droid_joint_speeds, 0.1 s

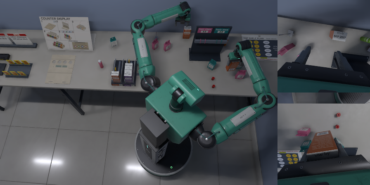R joints 105 13 -92 75 -77 95 7, 641 5 238, 0 0 -100, -83 56 0, 57. L joints 122 61 -120 83 -82 87 -118, 635 516 215, 9 10 -99, 69 -72 -1, 76. Torso joints 603. Base. Camera -346 -255 1658, 22 35 -91, 76 -64 -6

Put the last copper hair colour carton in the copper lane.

[0.01, -0.01, 0.00, 0.00, 0.00, 0.00, 0.00, 0.51, -0.22, -0.34, 0.06, -0.53, 0.12, -0.04, -0.06, 0.31, -0.002, 0.000, 0.000, 0.00]
